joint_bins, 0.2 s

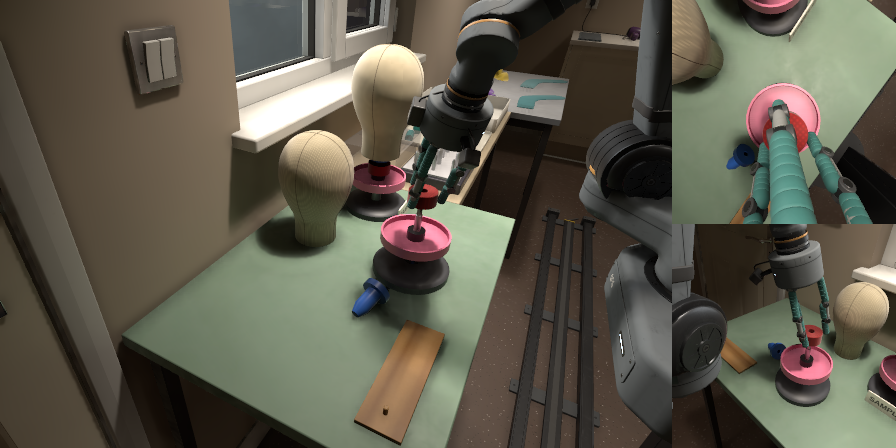R joints 44 -55 1 132 -36 45 32, 468 -130 186, 21 -22 -95, -28 -95 16, 56. Torso joints 718. Camera 335 567 546, 34 -77 -54, -90 -43 4

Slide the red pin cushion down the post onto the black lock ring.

127 129 136 134 124 113 142 95 128
